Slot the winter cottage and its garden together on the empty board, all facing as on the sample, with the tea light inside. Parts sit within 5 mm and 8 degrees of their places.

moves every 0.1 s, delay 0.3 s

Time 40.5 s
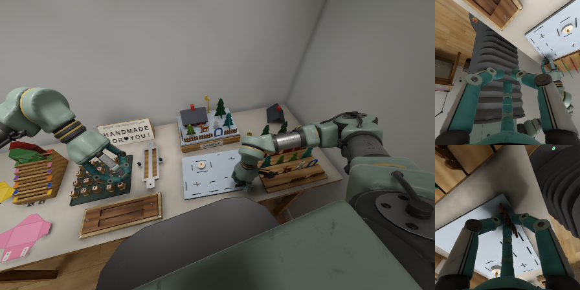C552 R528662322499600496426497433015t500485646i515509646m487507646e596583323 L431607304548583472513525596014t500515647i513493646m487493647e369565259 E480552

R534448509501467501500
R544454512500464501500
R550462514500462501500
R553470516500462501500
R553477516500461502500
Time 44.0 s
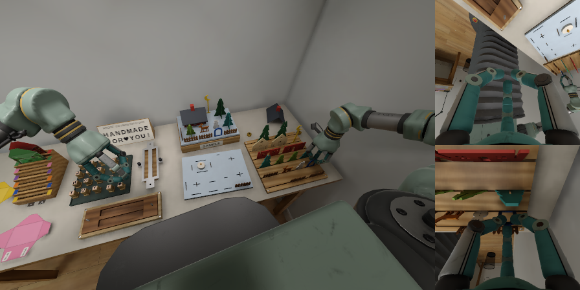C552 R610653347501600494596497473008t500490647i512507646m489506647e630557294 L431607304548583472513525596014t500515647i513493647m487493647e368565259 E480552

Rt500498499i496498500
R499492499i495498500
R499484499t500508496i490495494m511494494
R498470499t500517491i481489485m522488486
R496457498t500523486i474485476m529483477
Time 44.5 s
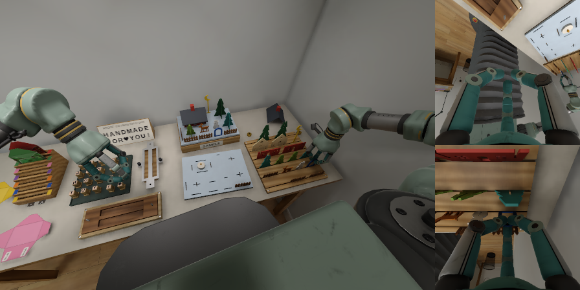C552 R610653347501600495596497473005t500491646i507504647m489506647e630557294 L431607304548583472513525596014t500515647i513493646m487493647e368565259 E480552

R485449495499501500500m528484478
R474446492
R456450487498501500500i475486478
R443456484498501499500
R432464481498501499500
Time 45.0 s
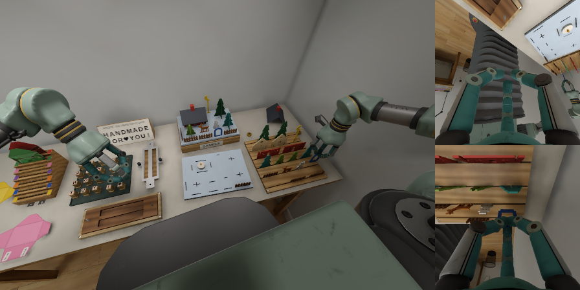C552 R609642347501600495596497472000t500494645i505503646m491505646e632554290 L431607304548583472513525596014t500515647i513493646m487493647e368565259 E480552

R426472480498501499500
R423480479497501500500
R422485478497502500500e472504545
R421491478497502500500e467503549
R421495478
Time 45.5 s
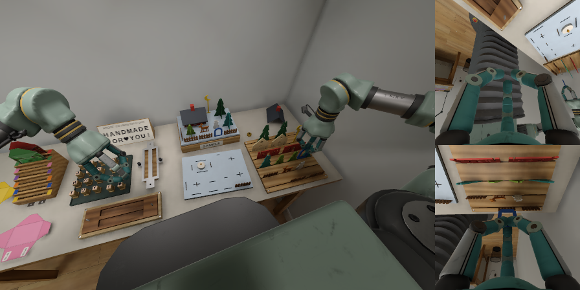C552 R583624341502600492596495471000t500494645i505503646m491505646e631553293 L431607304548583472513525596014t500515647i513493646m487493647e369565259 E480552

R421500478498501500500
R421504478497501500500
R422510478497502500500
R423516478497502500500
R426524479498502500500
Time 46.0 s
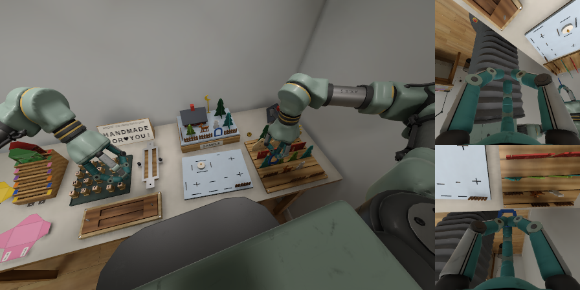C552 R551621332503599489595494469000t500494645i505503646m491505646e617555312 L431607304548583472513525596014t500515647i513493646m487493647e369565259 E480552

R431532480
R443540484499501500500
R457545487499501500500
R475546492
R488543495
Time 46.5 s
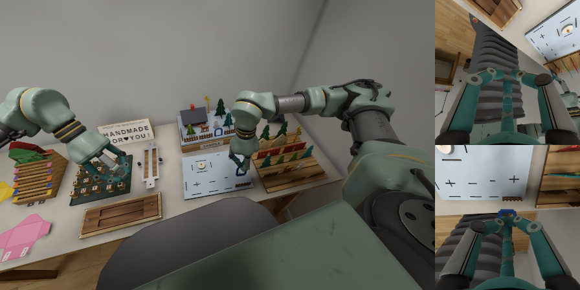C552 R521630324503599485594492467000t500494645i505503646m491505646e591564331 L431607304548583472513525596014t500515647i513493646m487493647e369565259 E480552

R497533498
R501522499500500501500
R501510500
hold
hold
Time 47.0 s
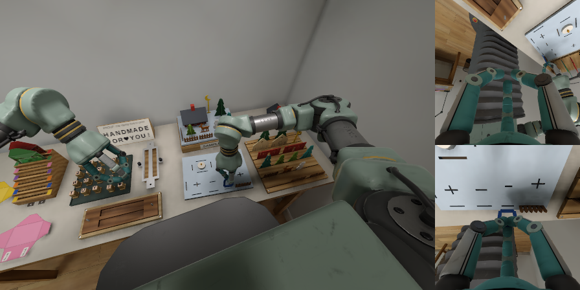C552 R512648322504599484594491467000t500494645i505503646m491505646e579577334 L431607304548583472513525596014t500515647i513493646m487493647e369565259 E480552

hold
R500500499
R500502499500499499500
R501505499499498498500
R501505499
R501505499
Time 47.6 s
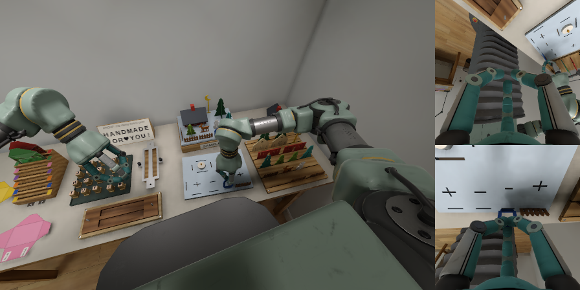C552 R512650322503599484594492467000t500494645i505503646m491505646e579579333 L431607304548583472513525596014t500515647i513493647m487493647e369565259 E480552

R500503500500499500500
R500502502
R499500504
R499500506
R499500507
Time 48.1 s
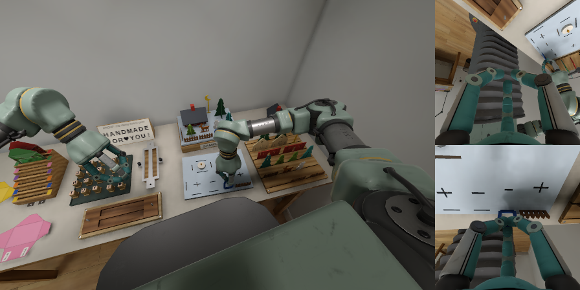C552 R512652322505598483594490469000t500494645i505503646m491505646e578580333 L431607304548583472513525596014t500515647i513493647m487493647e369565259 E480552

R499500505501500500500
R500499502502500500500
R501499498503500500500
R502499495504500501500
R502499493505500501500
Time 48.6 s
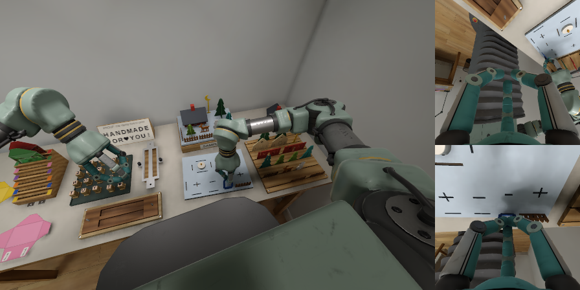C552 R511653324505598483595490469000t500494645i505503646m491505646e577579333 L431607304548583472513525596014t500515647i513493646m487493647e369565259 E480552

R502499491506500501500
R502499491506500501500
R502499491506500501500
R502499491506500501500
R502501492505500501500
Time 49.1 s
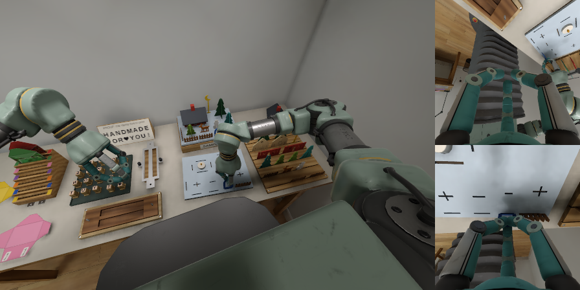C552 R512653322504599490595493469000t500494645i505503646m491505646e578580333 L431607304548583472513525596014t500515647i513493646m487493647e369565259 E480552

R501502493504500501500
hold
hold
hold
hold
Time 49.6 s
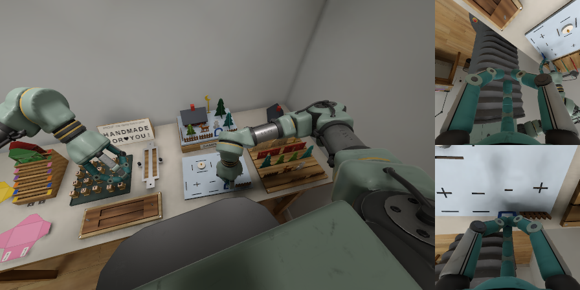C552 R512653320503600497595496468000t500494645i505503646m491505646e578581333 L431607304548583472513525596014t500515647i513493646m487493647e369565259 E480552

R501499498t500520487m526485479
R501500498t500512492i483490486m519489486
Rt500497498i499500496m504498496
R501501499t500487501i511507500m492504500
Rt500487502i512508502m491505501
Rt500488503i512508503m490506502
R500497499t500495501i506504502m495503501
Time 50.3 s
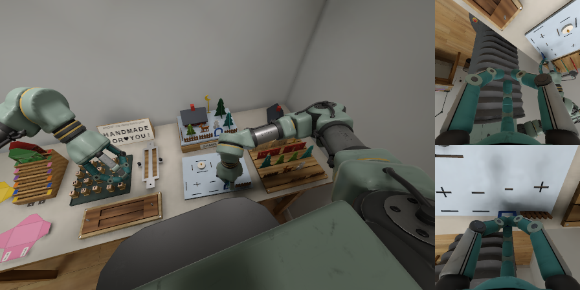C552 R512654319503600497595497468000t500493645i506503645m491505646e578581332 L431607304548583472513525596014t500515647i513493647m487493647e369565259 E480552

R501489499500501500500t500499500i502501500m499501500
R503479499500504500500
R511468501500510500500
R522461502500517500500
R540460505501525501500
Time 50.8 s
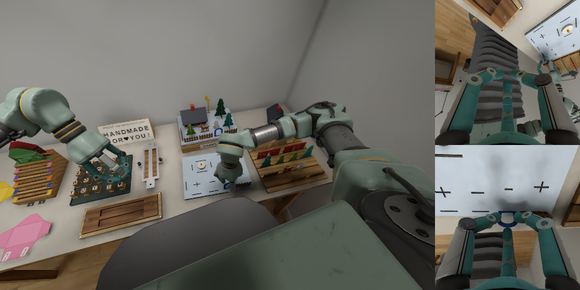C552 R512653319503600497595496468026t500479647i518511647m481511647e578581332 L431607304548583472513525596014t500515647i513493646m487493647e369565259 E480552

R555463507501531501500
R566470509501536500500
R569477509500538500500
R569483509500539500500
R567487509501539500500
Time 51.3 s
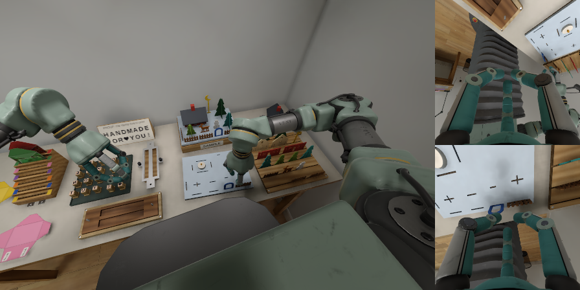C552 R523639321501600497584497445026t500479647i518510646m482511646e592573329 L431607304548583472513525596014t500515647i513493646m487493647e369565259 E480552

R566491509501538500500
R565493508501538499500
R565496508501538499500
R564497508501539499500
R565500509501539500500
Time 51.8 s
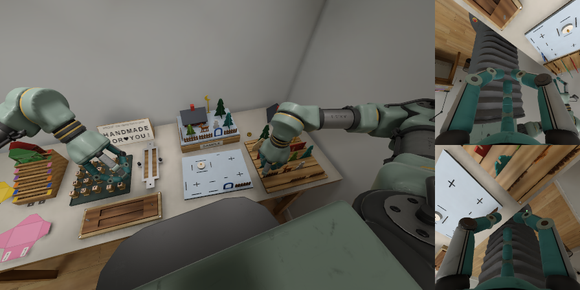C552 R550632325499600498543498410026t500479647i518510646m482511646e618564310 L431607304548583472513525596014t500515647i513493646m487493647e369565259 E480552

R565502509501539500500
R567505509501538499500
R568508509501538499500
R570513509500537499500
R569519509500536499500
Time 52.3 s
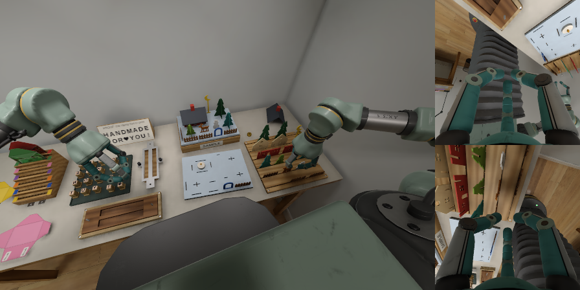C552 R577632329499600499488499401026t500479647i518510646m482511646e632554289 L431607304548583472513525596014t500515647i513493646m487493647e369565259 E480552

R559525507501532499500
R546530505501526499500
R527529503501517499500
R513525501500510499500
R503516499
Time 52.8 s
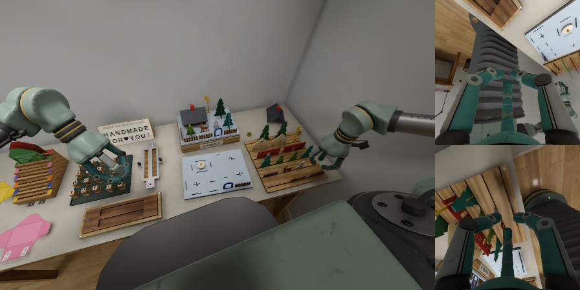C552 R605639333500600499440499420026t500479647i518510646m482511646e636547279 L431607304548583472513525596014t500515647i513493646m487493647e368565259 E480552

hold
hold
hold
hold
hold
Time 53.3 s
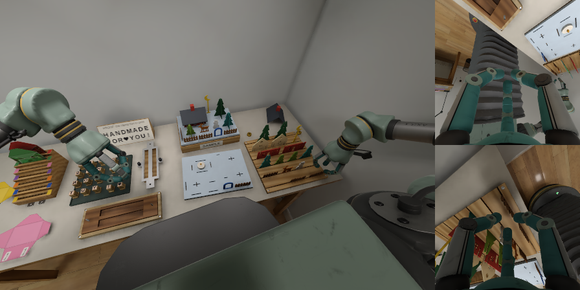C552 R612648334500600500428500431026t500479647i518510646m482511646e636549281 L431607304548583472513525596014t500515647i513493646m487493647e368565259 E480552

hold
R498498499
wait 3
R499507499
R499516499t500504500i497498500m503498500
R500527499t500505500i496498500m504498500
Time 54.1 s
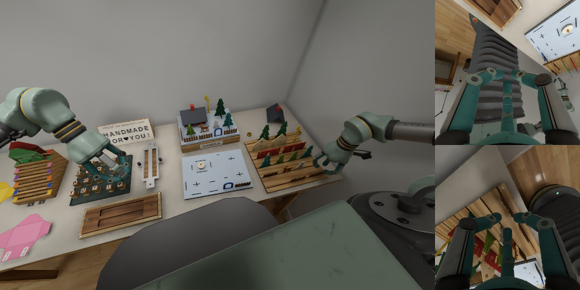C552 R612648334500600500428500431026t500479647i518510646m482511646e636549281 L431607304548583472513525596014t500515647i513493646m487493647e368565259 E480552

R500531499t500505500i496498500m504498500
R500528499t500505500i496498500m504498500
R499521498t500505500i496498500m504498500
R499511499501500500500t500505500i496497500m504497500
Rt500505500i496497500m504497500
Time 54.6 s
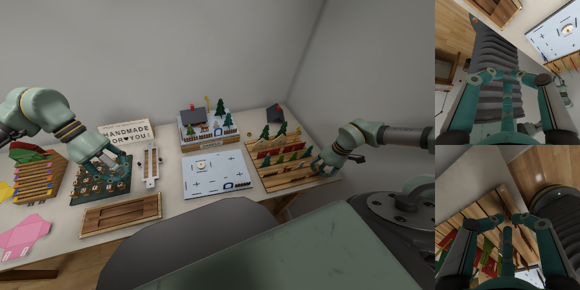C552 R612657334500600500428500431017t500484647i514509646m486509646e635552284 L431607304548583472513525596014t500515647i513493647m487493647e368565259 E480552

R500500498t500505500i496497500m504497500
Rt500501500i500499500m504498500
Rm505498500
R499498499t500499499i500500499m505497499
R500491499t500506497i492496496m506497496
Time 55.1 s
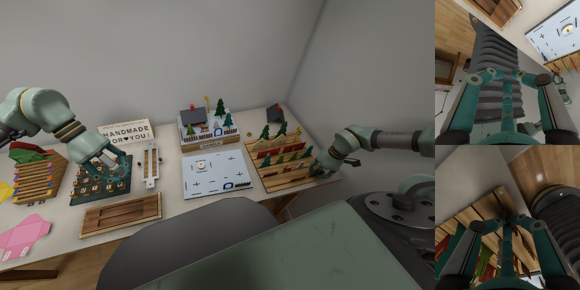C552 R612662334500600500428500431005t500491647i510506647m491505647e634555286 L431607304548583472513525596014t500515647i513493646m487493647e368565259 E480552

R499483499t500515492i481490488m516491488
R494472498500500500500t500522487i472485480m524487480
R485466497499500500500t500523485i472484477m526486477
R468463495t500522486i472484478m525486478
R453464493498501500500i473484478
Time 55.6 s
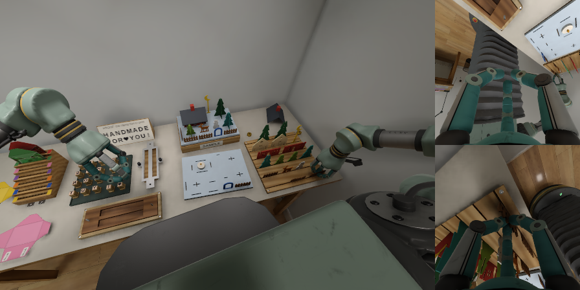C552 R612659334500600500428500431000t500493646i509505646m494503646e634554285 L431607304548583472513525596014t500515647i513493646m487493647e368565259 E480552

R438468490497501500500
R430473489497501499500
R426479489497501499500
R424483488497501499500e479522541
R423487488497502500500
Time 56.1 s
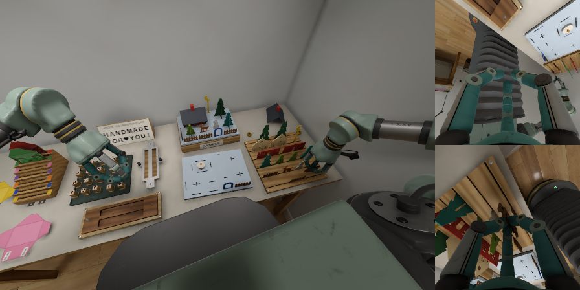C552 R596645332500600498427499431000t500494645i509505646m495503645e635551284 L431607304548583472513525596014t500515647i513493646m487493647e368565259 E480552

R423489488497502500500
R423491488497502499500
R422493488497501499500
R422495487496501499500
R422497487496501500500e437525553
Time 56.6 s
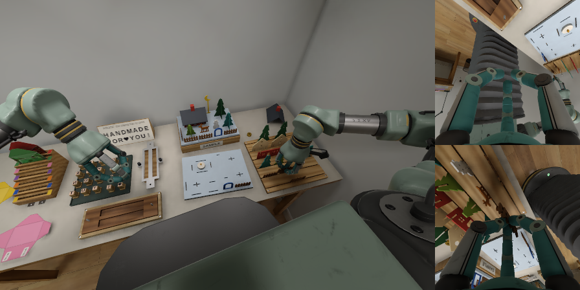C552 R565640327501600494426497433000t500494645i508505646m495503645e626560300 L431607304548583472513525596014t500515647i513493646m487493647e369565259 E480552

R422499487496501500500
R422501488497501500500
R423504487497501500500
R424506488
R428509488498501500500
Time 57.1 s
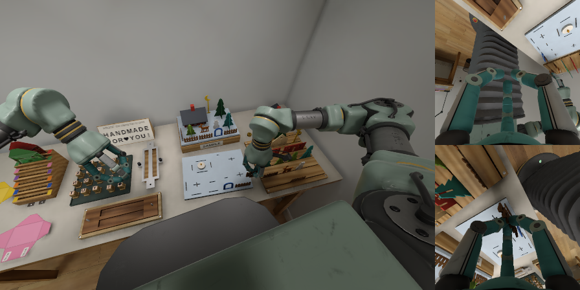C552 R533639323502599488425494434000t500494645i508505646m495503645e604571322 L431607304548583472513525596014t500515647i513493646m487493647e369565259 E480552

R435512489498501500500
R449516491
R464519493499501500500
R481526496
R492531498
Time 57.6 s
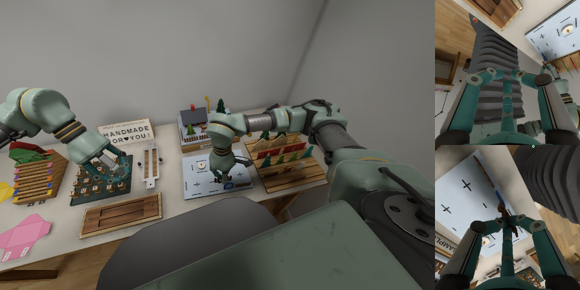C552 R503642319503599485424493436000t500494645i508505646m495503645e574581334 L431607304548583472513525596014t500515647i513493646m487493647e369565259 E480552

R499532499
R501528500
R501520499
R501512499
R501505499
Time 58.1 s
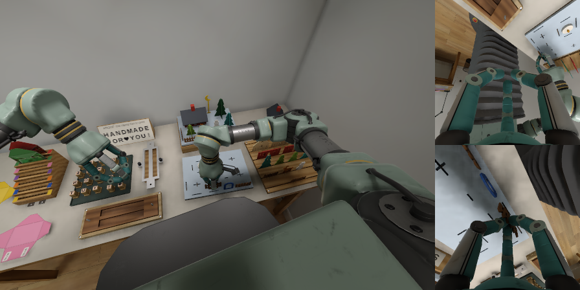C552 R496654317503599484423492436000t500494645i508505646m495503645e564589333 L431607304548583472513525596014t500515647i513493647m487493647e369565259 E480552

hold
hold
hold
hold
hold
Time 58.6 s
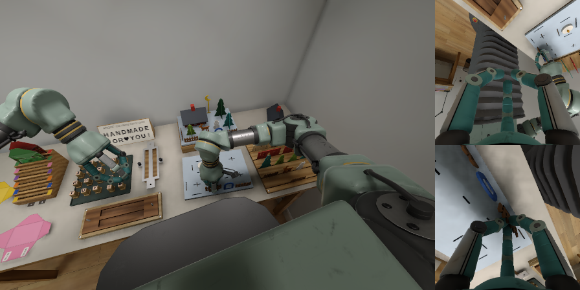C552 R496658317503599484423492436000t500494645i508505646m495503645e564592331 L431607304548583472513525596014t500515647i513493646m487493647e369565259 E480552

R501499500
R502499500
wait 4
R500501498501500500500
R500503498502501499500
R500505498
R501504499
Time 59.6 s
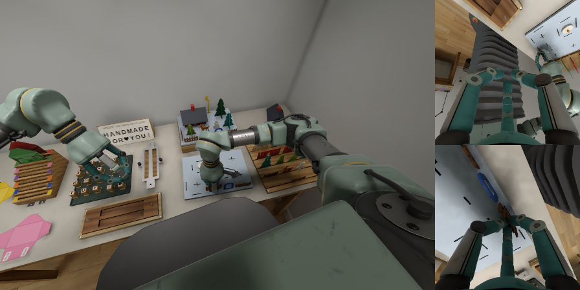C552 R496658318503599484423492436000t500494645i508505646m495503645e564592331 L431607304548583472513525596014t500515647i513493646m487493647e369565259 E480552

R501503500501500500500
R500501502
R500500503
R500499504
R500499503
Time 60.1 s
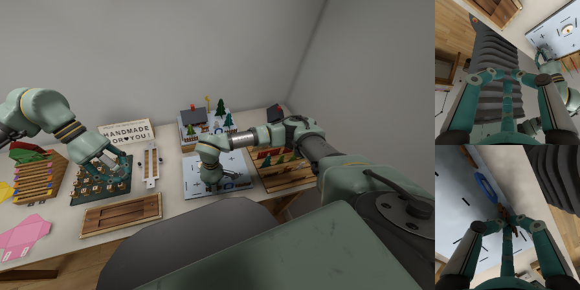C552 R496660318504599486423494437000t500494645i509505646m495503645e564593331 L431607304548583472513525596014t500515647i513493646m487493647e369565259 E480552

R500499501502500501500
R501499498504500501500
R501499496506500502500
R502500494509500502500
R502501493510500502500
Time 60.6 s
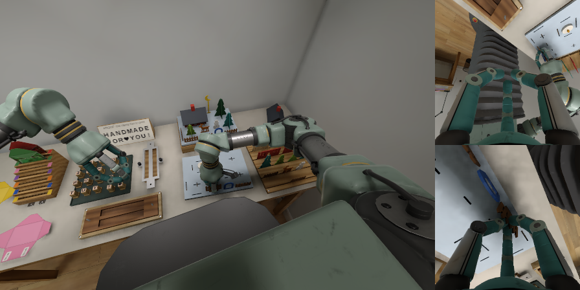C552 R496661319503599487423494437000t500494646i509505646m495503645e564593331 L431607304548583472513525596014t500515647i513493646m487493647e369565259 E480552

R502502494509500501500
R501502495506500501500
R501502497
hold
hold
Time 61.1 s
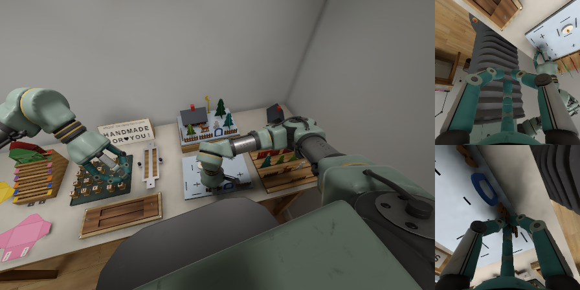C552 R497661317501600498423500436000t500494646i508505646m495503645e564593331 L431607304548583472513525596014t500515647i513493646m487493647e369565259 E480552

R501499499
hold
hold
hold
hold
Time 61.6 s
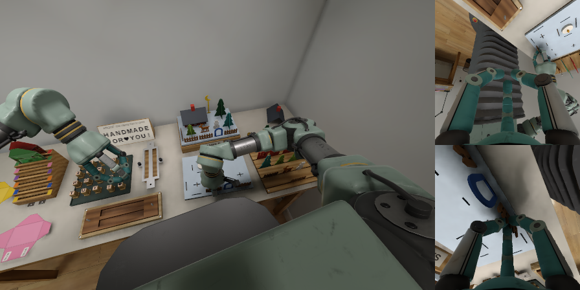C552 R497662317501600500423501436000t500494646i508505646m495503645e564594330 L431607304548583472513525596014t500515647i513493646m487493647e369565259 E480552

hold
Rt500512493i484490490m515491490
R501500499t500501499i498499499m502499499
Rt500499500i501501500m499501500
Rt500498500i502501500m498501500
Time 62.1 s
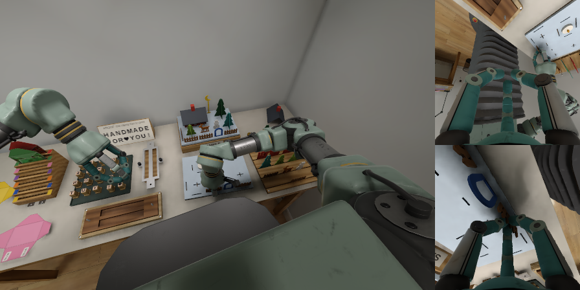C552 R497662317501600500423501436000t500494646i508505646m495503645e564594330 L431607304548583472513525596014t500515647i513493646m487493647e369565259 E480552

Rt500497499i502501499m497502499
R501498499t500493500i505503500m494504500
R501490499t500488501i509505500m491506501
R502480500i507504500m492505501
R508465501t500495500i503501500
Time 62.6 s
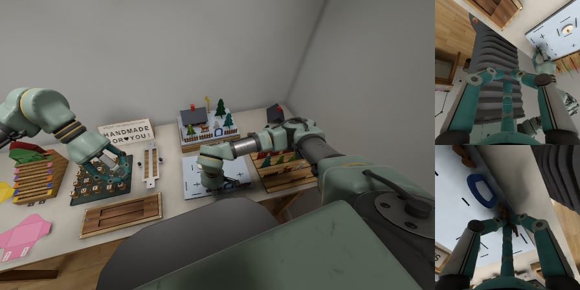C552 R497662317501600500423501436006t500490646i512507646m492505645e564594330 L431607304548583472513525596014t500515647i513493646m487493647e369565259 E480552

R517455502
R533450503500499500500
R547451505e546461504
R561457507500498500500m499500500
R569464508
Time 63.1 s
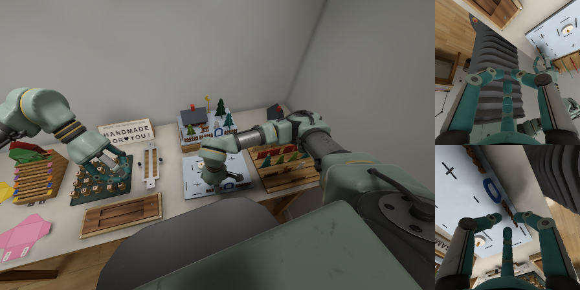C552 R500651317501600500423501436025t500480646i518510646m483510646e566589332 L431607304548583472513525596014t500515647i513493646m487493647e369565259 E480552

R574473508500498500500
R576479508
R577485509499498500500
R577489509500498500500
R578494509500498500500
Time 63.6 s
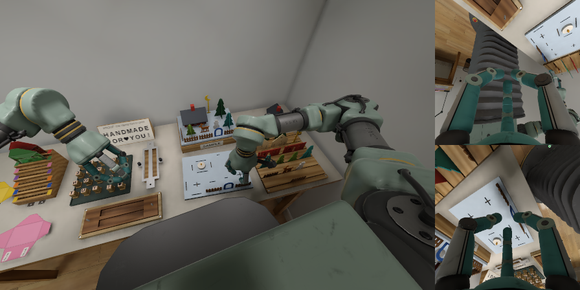C552 R525636320500600500425500434025t500480646i518510646m482510646e591574329 L431607304548583472513525596014t500515647i513493646m487493647e369565259 E480552

R578498509
R579502509500498499500
R578507509
R575514509
R570520508500499500500
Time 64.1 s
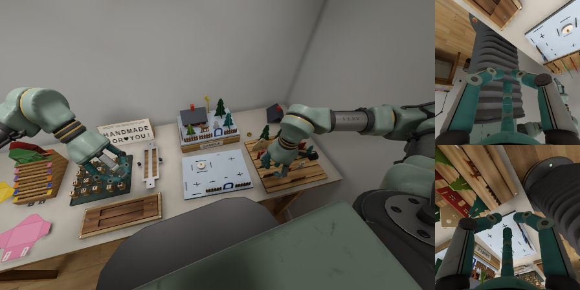C552 R557633324500600500426500432025t500480646i518510646m482510646e621562307 L431607304548583472513525596014t500515647i513493646m487493647e369565259 E480552

R557526506
R542530504501499500500
R524529502
R511524500
R503515499
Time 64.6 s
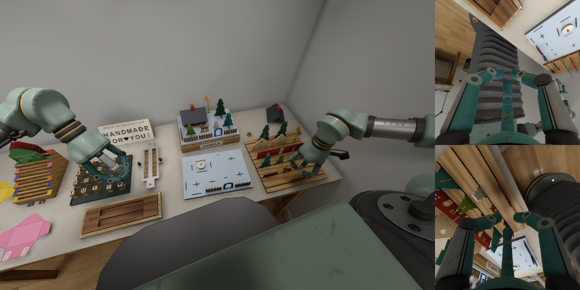C552 R585640328500600499428499431025t500480646i518510646m482510646e634553287 L431607304548583472513525596014t500515647i513493646m487493647e368565259 E480552

hold
R499501499
hold
hold
hold
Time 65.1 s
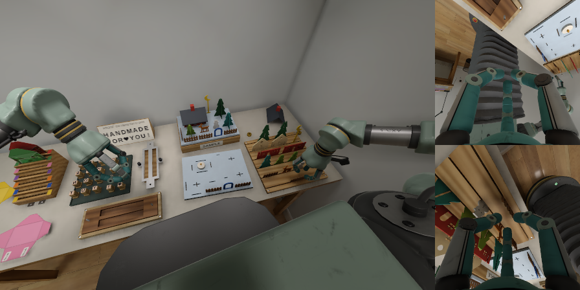C552 R590649328500600500428500431025t500480646i518510646m482510646e634554286 L431607304548583472513525596014t500515647i513493646m487493647e369565259 E480552

R499498499
R498498499
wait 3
R499507498
R498516498t500503500i497499500m503498500
R498527498499500500500t500504500i496498500m504498500
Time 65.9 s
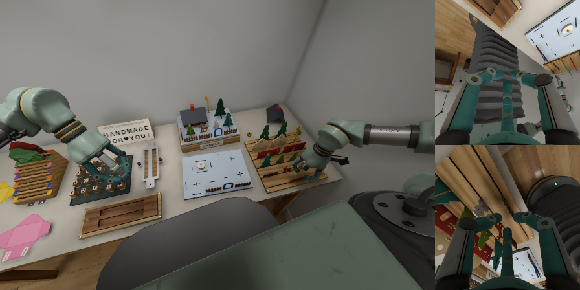C552 R589648328500600500428500431025t500480646i518510646m482510646e634554286 L431607304548583472513525596014t500515647i513493646m487493647e369565259 E480552

R499531499m504498500
R499528499t500504500i496498500m504498500
R500522498t500504500i496498500m504498500
R500512498t500504500i496498500m504498500
Rt500504500i496498500m504498500
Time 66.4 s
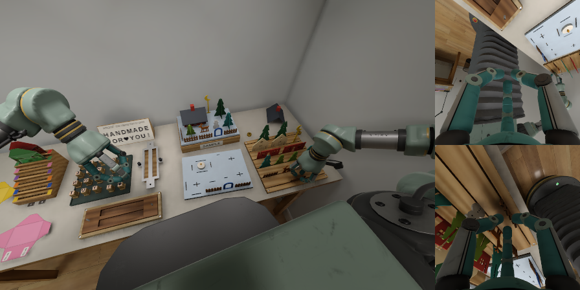C552 R589656328500600500428500431018t500483646i515509646m485508646e632557290 L431607304548583472513525596014t500515647i513493646m487493647e369565259 E480552

Rt500504500i496498500m504498500
Rt500504500i496498500m504498500
Rt500500501i501500500m505497500
R499497499t500499500i501500500m505497500
R499490499t500505497i493496496m506497496
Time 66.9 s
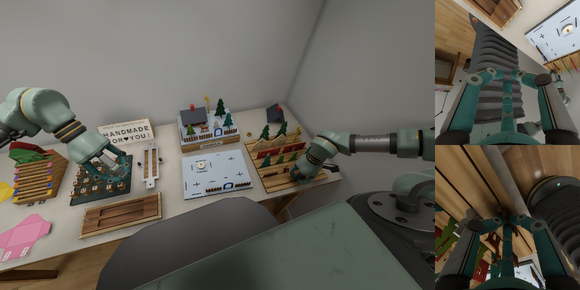C552 R589662328500600499428499431007t500489646i510506647m490506647e631560292 L431607304548583472513525596014t500515647i513493646m487493647e369565259 E480552

R498481499t500514493i481489489m516491488
R493470498t500521488i472485480m524487479
R483462497t500521486i471484477m526486477
R466459494499500499500
R449460493498501499500
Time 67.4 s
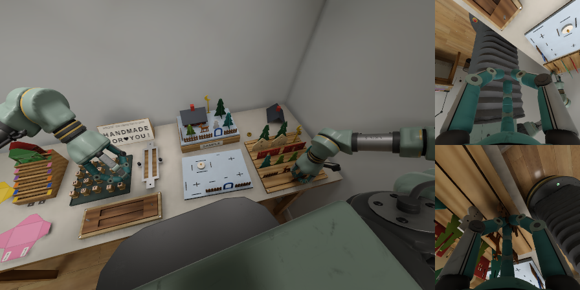C552 R589659328500600499428500431000t500492646i509505646m494502646e631559291 L431607304548583472513525596014t500515647i513493646m487493647e369565259 E480552

R435465491497501499500m525486478e478513537
R427471490497501499500
R423478489496501499500
R421483489
R419488488496502500500
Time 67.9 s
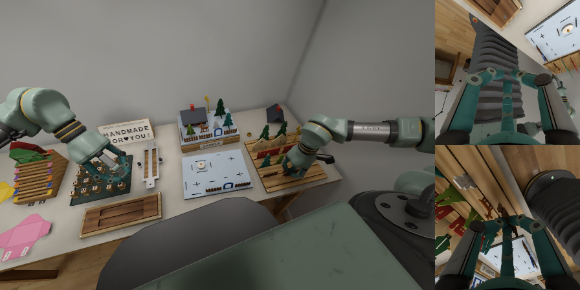C552 R572644326501600497427499431000t500494645i508505646m495502645e630558294 L431607304548583472513525596014t500515647i513493646m487493647e368565259 E480552

R419490488497502500500e433522559
R418494487496502500500
R419497488497501499500
R419500488496501499500
R419502489497501500500
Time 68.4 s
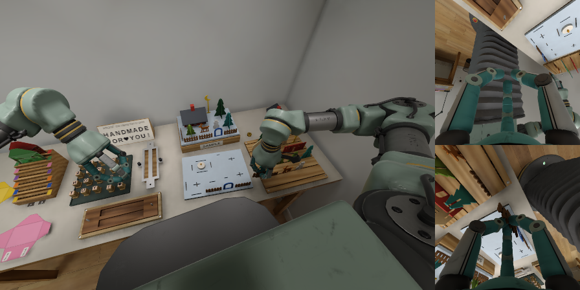C552 R539638322502600493426496433000t500494645i508505646m495502645e610568317 L431607304548583472513525596014t500515647i513493646m487493647e369565259 E480552

R419506488497501500500
R420510488497501500500
R423515488497501500500
R428520489497501500500
R441526491498501500500
